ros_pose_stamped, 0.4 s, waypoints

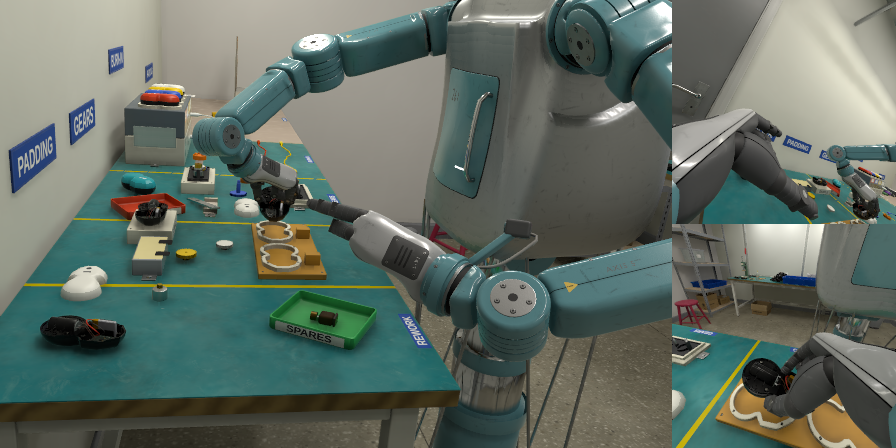R 408 -222 92, -6 -60 -80, -99 10 0, 23, tips 15 20 124, 15 70 125, 6 45 63. L 362 278 211, 14 -98 -16, -91 -6 -41, 72, tips 15 12 123, 16 -105 124, 6 -44 74. Base. Camera 528 940 431, -20 -93 -31, -98 18 9
right_pose: {position: {x: 0.4079, y: -0.2223, z: 0.0918}, orientation: {x: 0.635, y: -0.705, z: 0.212, w: 0.235}}
right_gripper: {position: 0.0229}
right_thumb: {thumb_x: 0.0152, thumb_y: 0.0195, thumb_z: 0.1243}
right_index: {index_x: 0.0148, index_y: 0.0702, index_z: 0.1254}
right_middle: {middle_x: 0.0063, middle_y: 0.0447, middle_z: 0.0629}
left_pose: {position: {x: 0.3618, y: 0.2785, z: 0.2115}, orientation: {x: 0.454, y: -0.612, z: 0.569, w: 0.310}}
left_gripper: {position: 0.0719}
left_thumb: {thumb_x: 0.0152, thumb_y: 0.0123, thumb_z: 0.1230}
left_index: {index_x: 0.0157, index_y: -0.1054, index_z: 0.1238}
left_middle: {middle_x: 0.0061, middle_y: -0.0437, middle_z: 0.0742}
base: {forward: 0.0000, left: 0.0000, turn_left: 0.000}

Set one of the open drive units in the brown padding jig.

right_pose: {position: {x: 0.4059, y: -0.2505, z: 0.0532}, orientation: {x: 0.670, y: -0.672, z: 0.223, w: 0.224}}
right_gripper: {position: 0.0086}
right_thumb: {thumb_x: 0.0154, thumb_y: 0.0245, thumb_z: 0.1233}
right_index: {index_x: 0.0160, index_y: 0.0651, index_z: 0.1243}
right_middle: {middle_x: 0.0063, middle_y: 0.0447, middle_z: 0.0645}
left_pose: {position: {x: 0.3618, y: 0.2783, z: 0.2115}, orientation: {x: 0.454, y: -0.612, z: 0.569, w: 0.310}}
left_gripper: {position: 0.0717}
left_thumb: {thumb_x: 0.0151, thumb_y: 0.0119, thumb_z: 0.1231}
left_index: {index_x: 0.0158, index_y: -0.1056, index_z: 0.1242}
left_middle: {middle_x: 0.0061, middle_y: -0.0437, middle_z: 0.0741}
base: {forward: -0.0003, left: 0.0000, turn_left: 0.000}
